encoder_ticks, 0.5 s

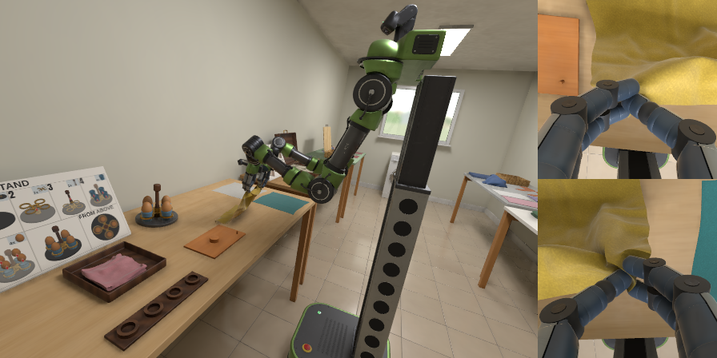R joints -15 14 97 36 -89 108, 572 -29 985, 19 1 -98, 0 -100 -1, 0, tips 0 -5 145, 12 5 148, -12 6 146. L joints -2 11 104 40 -100 101, 563 140 1004, 19 0 -98, 1 -100 0, 0, tips 0 4 144, 12 1 146, -12 -4 146. Torso joints 728. Base. Camera 26 1184 1381, 37 -89 -26, -91 -41 11
1877,2212,3151,2457,1035,3275,0,0,-5,145,12,5,148,-12,6,146,2031,2179,3234,2505,911,3194,0,0,4,144,12,1,146,-12,-4,146,728,0,0,2048

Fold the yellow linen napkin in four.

1875,2206,3154,2456,1038,3275,0,0,20,131,12,-17,136,-12,-12,137,2030,2170,3240,2504,913,3193,0,0,-17,131,12,17,136,-12,14,137,728,0,0,2048
